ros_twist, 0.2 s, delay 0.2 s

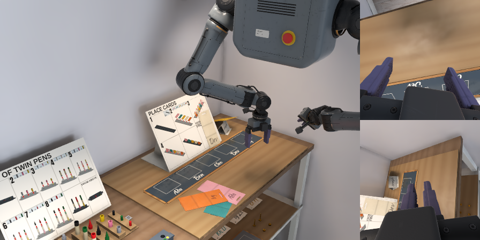R 355 28 245, 62 59 -52, 27 -78 -57, 16. L 199 168 146, 0 0 -100, -91 41 0, 94. Base. Camera -1273 -601 1004, 70 58 -42, 65 -76 1

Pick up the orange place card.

right_twist: {linear: {x: -0.094, y: -0.001, z: -0.062}, angular: {x: 0.76, y: 0.33, z: 0.50}}
right_gripper: {position: 0.016}
left_twist: {linear: {x: -0.266, y: -0.072, z: -0.074}, angular: {x: -0.01, y: 0.00, z: -1.44}}
left_gripper: {position: 0.094}
cmd_vel: {linear: {x: 0.000, y: 0.000}, angular: {z: 0.00}}
